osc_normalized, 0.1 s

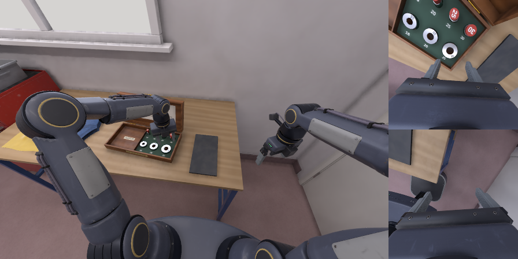R 395 -253 988, 0 0 -100, 43 -90 0, 110. L 480 214 913, 1 1 -100, 45 -89 0, 62. Base. Head 8 47. Camera 51 11 1481, 67 10 -73, 14 -99 0

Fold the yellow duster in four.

[0.018, 0.014, -0.003, 0.000, 0.001, 0.118, -1.00, -0.013, -0.048, 0.026, 0.000, -0.004, -0.190, -0.76, 0.000, 0.000, 0.000, 0.000, 0.000]
